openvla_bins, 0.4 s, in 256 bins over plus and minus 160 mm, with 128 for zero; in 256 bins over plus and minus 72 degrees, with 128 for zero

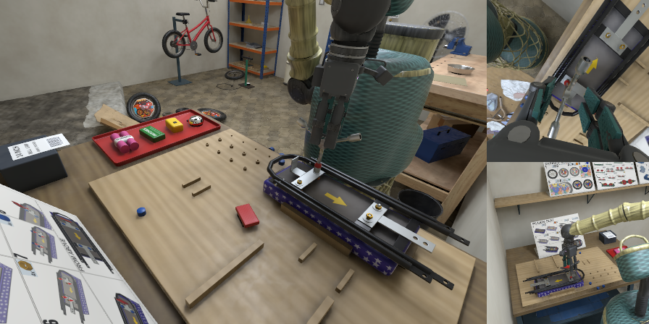R 177 -63 537, -5 83 55, -46 48 -75, 53. Camera 415, 5 -83 -56

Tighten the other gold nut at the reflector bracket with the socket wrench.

129 108 115 132 68 87 121
